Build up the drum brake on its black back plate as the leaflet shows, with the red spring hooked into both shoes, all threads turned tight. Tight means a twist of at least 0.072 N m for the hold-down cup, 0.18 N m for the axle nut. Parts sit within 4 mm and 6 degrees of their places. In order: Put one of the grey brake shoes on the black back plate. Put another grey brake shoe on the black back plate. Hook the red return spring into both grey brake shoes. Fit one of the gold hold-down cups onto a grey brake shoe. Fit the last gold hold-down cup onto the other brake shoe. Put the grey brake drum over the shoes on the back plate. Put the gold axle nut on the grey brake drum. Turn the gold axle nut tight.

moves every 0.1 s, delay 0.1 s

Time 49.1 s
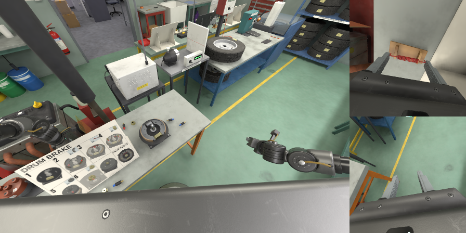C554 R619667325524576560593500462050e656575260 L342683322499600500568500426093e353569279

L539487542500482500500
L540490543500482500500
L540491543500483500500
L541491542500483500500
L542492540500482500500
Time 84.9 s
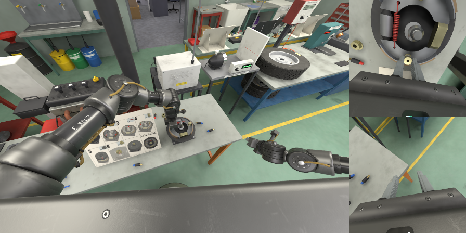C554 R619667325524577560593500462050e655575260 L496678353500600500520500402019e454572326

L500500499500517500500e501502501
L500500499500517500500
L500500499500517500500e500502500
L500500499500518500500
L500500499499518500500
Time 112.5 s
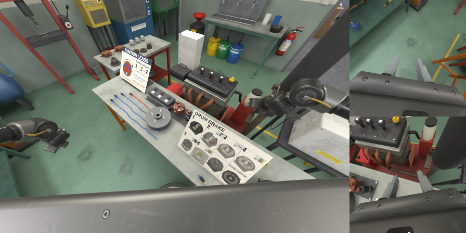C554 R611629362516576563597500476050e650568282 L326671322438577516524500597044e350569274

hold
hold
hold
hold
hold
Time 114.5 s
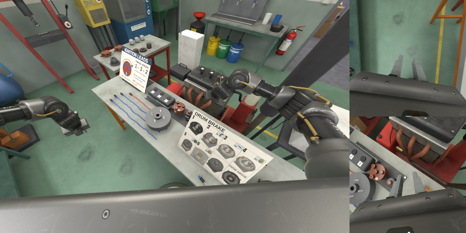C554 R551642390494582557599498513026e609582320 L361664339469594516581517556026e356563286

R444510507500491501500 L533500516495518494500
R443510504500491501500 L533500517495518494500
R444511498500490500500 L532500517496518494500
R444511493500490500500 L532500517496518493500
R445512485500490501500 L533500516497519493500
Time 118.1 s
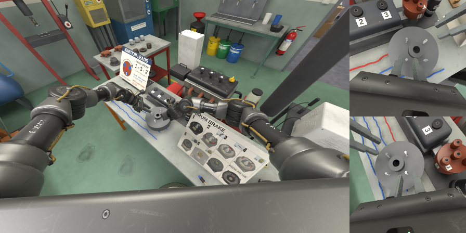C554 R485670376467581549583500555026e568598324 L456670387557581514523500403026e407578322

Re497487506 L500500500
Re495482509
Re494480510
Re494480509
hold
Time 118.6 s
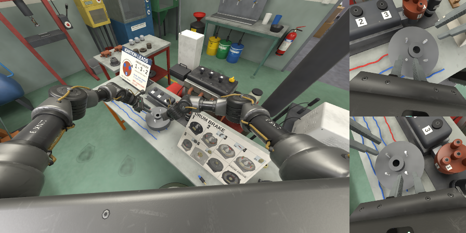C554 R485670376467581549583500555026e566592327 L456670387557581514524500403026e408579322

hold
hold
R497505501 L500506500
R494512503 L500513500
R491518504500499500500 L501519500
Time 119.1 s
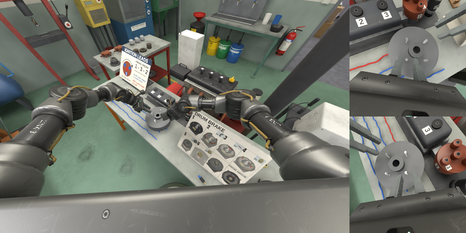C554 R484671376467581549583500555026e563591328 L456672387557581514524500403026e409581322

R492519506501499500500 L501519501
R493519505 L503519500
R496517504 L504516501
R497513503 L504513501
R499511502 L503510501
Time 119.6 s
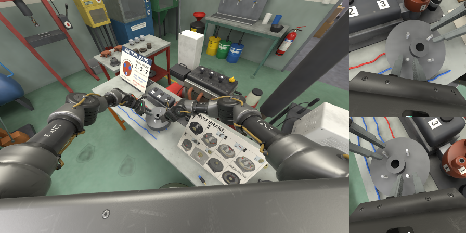C554 R481681379467581549583500556026e557595325 L457680388557581514523500403026e417589321

R499507501 L503507500
R499504501 L501504500
R499501501500500500500 L501502500
hold
hold
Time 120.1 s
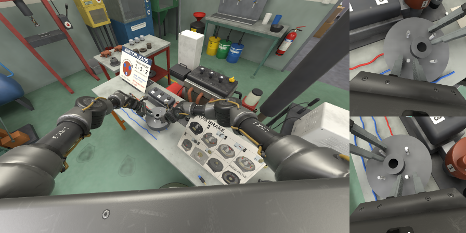C554 R480683379467581549583500556026e556597325 L458683388557581514524500403026e420591320

R501500500500500500474 L500500500500500500474
hold
hold
hold
R500500500
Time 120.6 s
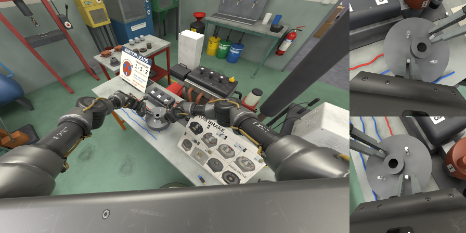C554 R480683379467581549583500556010e556597325 L458683388557581514523500403009e420591320

hold
hold
hold
R500497500 L500497500
R500494500 L500493500
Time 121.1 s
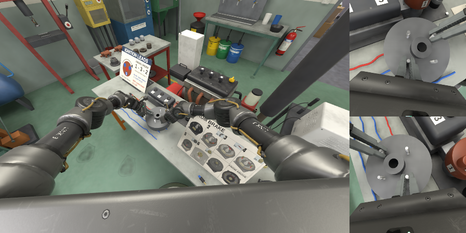C554 R480683379468581549583498556009e555596325 L458683388557581514523501403009e420591320

R500487500 L500487500
R500481500 L500480499
R500476499 L500475499
R500475497 L500475498
R500477497 L499476498
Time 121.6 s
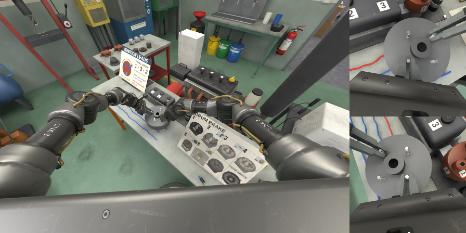C554 R481678378468582548583500556009e557593325 L458678387556582513523500403009e415585320

R500483498 L498482499
R501490499 L499489499
hold
hold
hold
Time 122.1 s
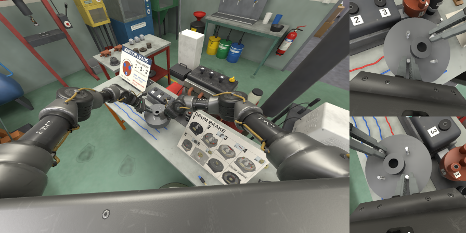C554 R481674378467582548582500557009e559591327 L458674387556582513523500403009e412581321

hold
R501490497 L500490498
R501485496 L500485497
R502479491 L500478492
R502475484 L500474485
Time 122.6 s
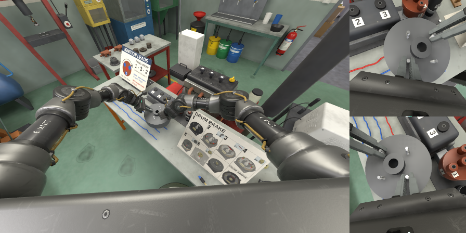C554 R481671378468582548583499556009e559590327 L458671386556582513523500403009e410580321

R503472475e515487506 L501471476
R503470470 L502469470
R504471466 L502470467
R504472465 L502472465
R504474465 L502473465
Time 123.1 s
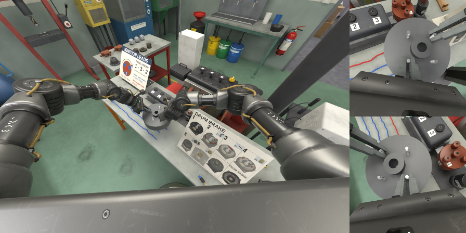C554 R482658364468581548583499556009e566583330 L460658373556582513523500403009e392567317

R504475465 L502474465
R504476464 L502475464e475483487
R505477463 L503476464
R505477463 L503476464
R504477464e486483504 L502476465
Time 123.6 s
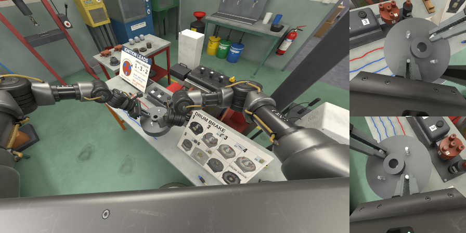C554 R484647347467581549583500556009e566580331 L462647356556581513524500403009e380560311

R503480468e483474506 L502479469
R503484474e483471506 L501482475
R503488481e486474505 L501487482
R503490486e488480503 L501489487
R503493491e492485502 L501491492
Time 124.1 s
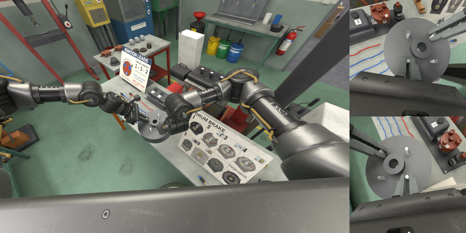C554 R485641336467581549583500556009e558569334 L463641345557581513523499403009e375556307

R503495494e494486501 L501493495
R502496496e496491500
Re499495501
hold
hold
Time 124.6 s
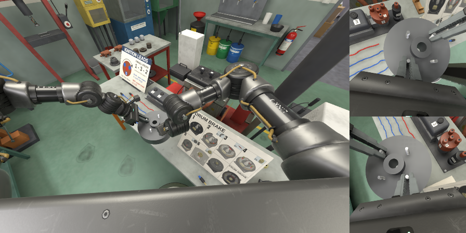C554 R485641335467581548583500556009e556566334 L463641344556581513523499403009e374556307

B500500501
R502496497 B500500507
B500500520
R500496497 L498495498 B500500535
B500500548
B500500558
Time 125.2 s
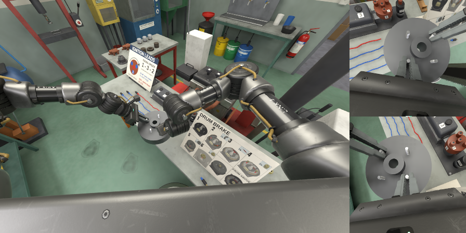C554 R485641335467581548582500557009e555566334 L462641343556582513523499403009e374556306

L497495498 B500500566
R500496497 L499495498 B500500572
L499495498 B500500573
B500500573
B499500569
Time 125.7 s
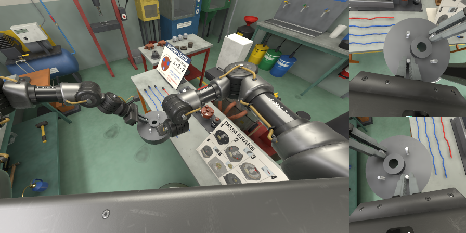C554 R484641335467581548583500557009e556566334 L462641343557581513523499403009e374556306

B499500562
B500500553
R504496498 L502495499 B500500542
B500500527
R505497499 L503495500 B499500513
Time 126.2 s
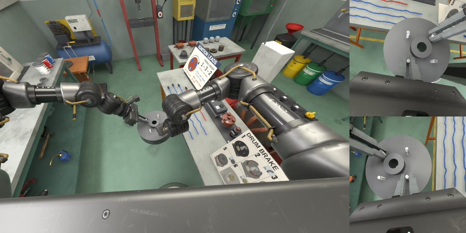C554 R485641335467581548582500557009e556566334 L462641343557581513523499403009e375556306

R505497498 L503495500 B497500503
L503495499 B490500500
B481500500
B471500501
B463500502
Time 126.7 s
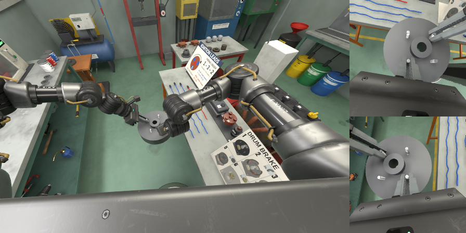C554 R485641334467581548583500556009e556566332 L463641343557582512523499403009e374556305

B456500502
B449500502
B443500501
B438500501
B435500500
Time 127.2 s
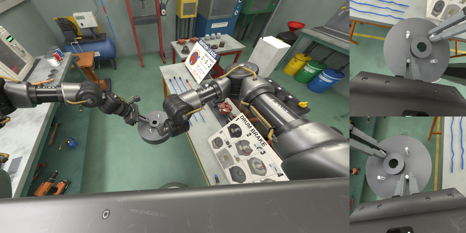C554 R485641335467581548583500556009e556566333 L463641343557581513523499403009e374556306

B432500500
B431500500
B430500500
B432500500
B435500500
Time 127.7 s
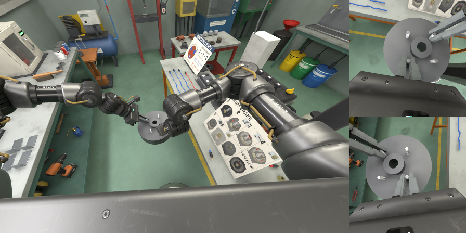C554 R485641335467581549583500556009e556566334 L463641343557581513523499403009e374556307

B439500500
B443500499
B449500499
B457500500
B464500500
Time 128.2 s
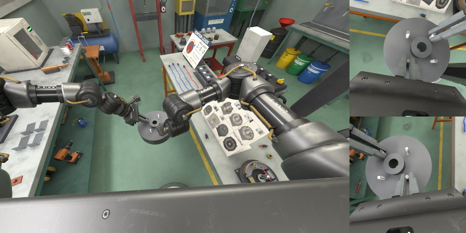C554 R485640335467581549583500556009e556566335 L463640344557581513523499403009e374556307

B473500500
B481500500
B491500500
B498500496
B500500487
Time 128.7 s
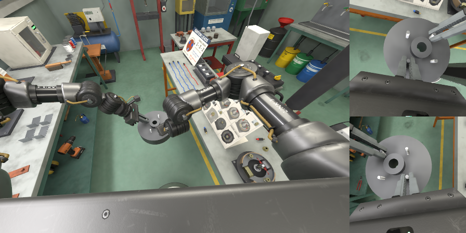C554 R485640335467581549583500556009e556566335 L463640344557581513523499403009e374556307

B500500475
R504496498 B500500464
L503494498 B500500454
B500500445
L502495499 B501500438
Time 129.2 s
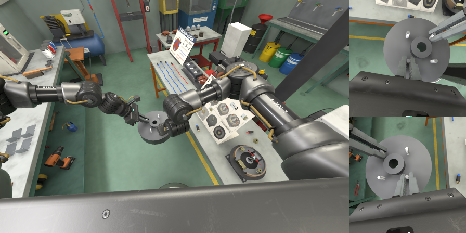C554 R485641335467581549583500556009e557566334 L463641344557581513523499403009e375556307

B501500432
R502497498 B500500427
L501495499 B500500424
B500500422
B500500420
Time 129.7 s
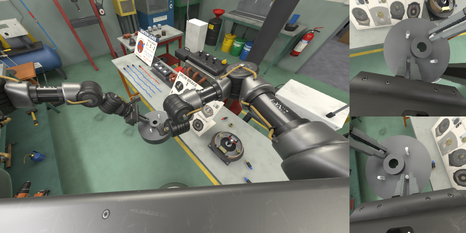C554 R485641335467581549583500556009e553566335 L463641343557581513523499403009e372556302

R502496497 B500500424
B500500426
B500500432
B500500439
B500500447
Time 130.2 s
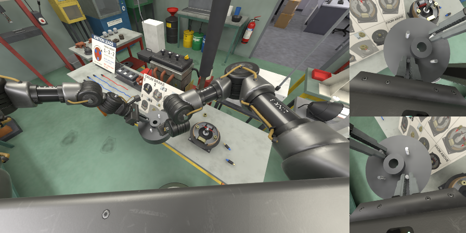C554 R485641335467581549583500556009e557566334 L463641344557581513523499403009e375556307

L499495498 B500500457
B500500466
R499496497 L497495498 B501500478
B501500490
R498496497
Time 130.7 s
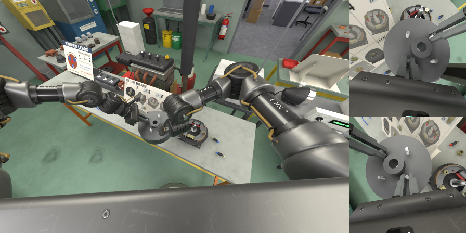C554 R485641335467581549583500556009e556566334 L463641343557582513523499403009e374556306

hold
L499495498
hold
hold
hold
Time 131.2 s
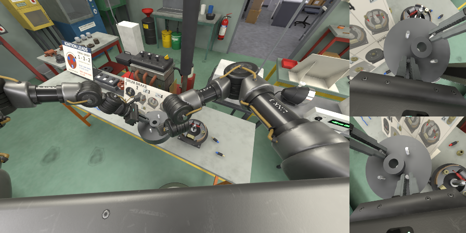C554 R485641335467581549583500556009e556566334 L463641344557581513523499403009e374556307

hold
hold
R502491498500499500500e503493501 L500491498500499500500
R505486500500497500500e509484503 L503486498500497500500
R514483503501495500500e520477504 L512483499501495500500
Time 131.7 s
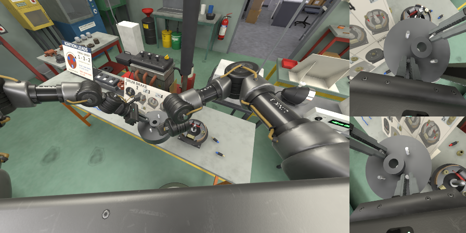C554 R486639335466581548582500558009e558564334 L463639344556582513524499403009e375555307

R525484505501493500500e538482503 L521484500501493500500
R535487508501492500500e558497500 L532486501501491500500
R543490510500491501500e573507492 L539490501501490500500
R546494511500490501500e579511486 L543493501501490500500
R546496512500490501500e578510480 L543495501501489499500
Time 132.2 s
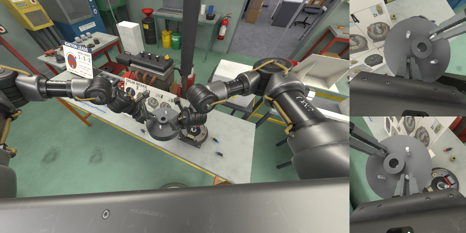C554 R502635340459581542571499570009e587563332 L478635345553582522539499408009e386554315

R544497511500490501500e570508474 L541496501501489499500
R542497510500490500500e563504473 L540497500501489499500
R542498510501490500500e557504470 L539498500501489499500
R542500511501490501500e549502469 L540499500501489499500
R542501511500490501500e544500470 L541501500500490499500
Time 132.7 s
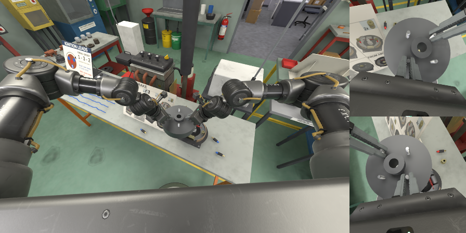C554 R521636346453581534558499582009e613566321 L497636346549582531555499416009e403555323

R541502511500490501500e535497473 L540502501500490499500
R540504511501490500500e530498475 L539504501501489499500
R537507511501491500500e523500479 L537507500501489500500
R532514510500491500500e516504484 L532513499501489500500
R525521510500491500500e507506492 L526520499501489500500
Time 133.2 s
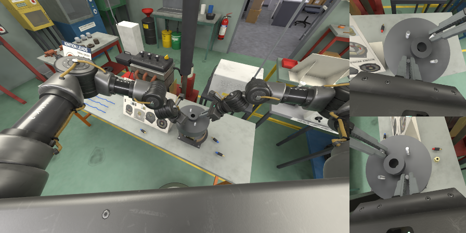C554 R542641352446581523539500592009e631567307 L518641348541582540571499430009e432560329

R513529509501491500500e497512500 L514529499501490499500
R503534507501492500500e490515506 L504534499501491499500
R497531503500495500500 L497532498
R497524500 L496524497
R499515497 L497516496
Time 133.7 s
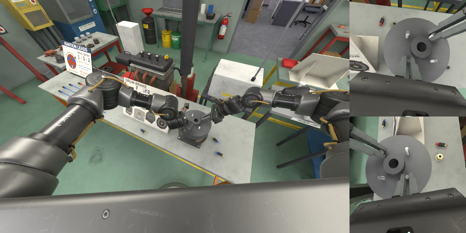C554 R545658356444581516528500596009e628574308 L522658348536582545579499438009e440573326

R501510497 L499510496
R501505497 L499505496
R501502498 L499502497
hold
hold
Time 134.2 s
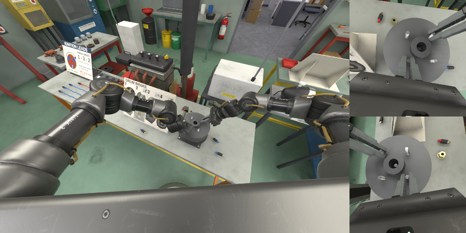C554 R545662356444581516528500596009e627577308 L522662348536582545579499438009e440576325

R500495497
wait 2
L499496497500499500500
hold
R500495496
R500494495
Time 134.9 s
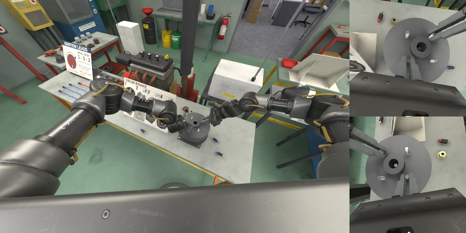C554 R545662356444581517528500596009e627577308 L522662348536581545579499439009e440576326

hold
hold
hold
R500496496 L499497497
R500498496 L499500497
R500500497 L499502497
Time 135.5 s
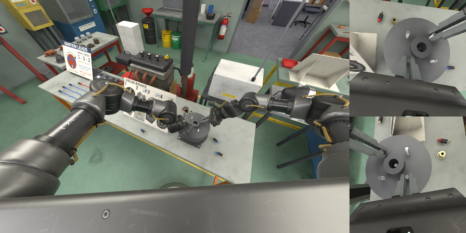C554 R545662356444581517529499596009e627577308 L522663348536581545579499439009e440576326

R500501497 L499502497
R500501497 L499502497
R500501496 L499502497
R500501496 L499502497
R500500497 L499502497
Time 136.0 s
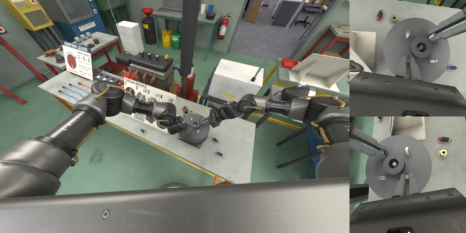C554 R545666356444581517529500596009e626578308 L522666348536581545579499439009e441578325

R500500497 L499502497
R500500497 L499502497
R500500497 L499502497
R500500497 L499501497
R500500497 L499501497
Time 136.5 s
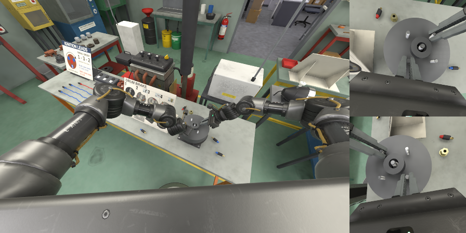C554 R545669356444581517528500596009e625580308 L522669348536581545579499439009e441581324

R500501497 L499502497
R500500497 L499502497
R500500497 L499501497
hold
hold
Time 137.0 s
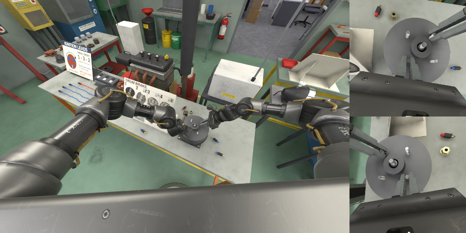C554 R545671356444581517528500596009e624582308 L522671349536581545579499439009e441582324

R500496498500500500500 L499496497
hold
hold
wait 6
R499498498500500500513 L499499498500500500513
hold
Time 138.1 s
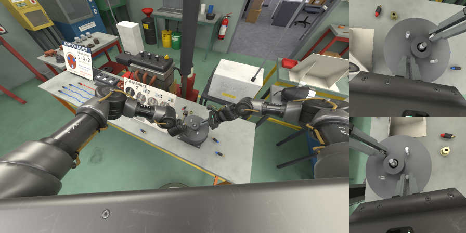C554 R545671356444581517528500596009e624582308 L522671349536582545579499439009e441582324

hold
hold
R501499499 L499498501
R501494499 L500494501
R500486499 L500487500
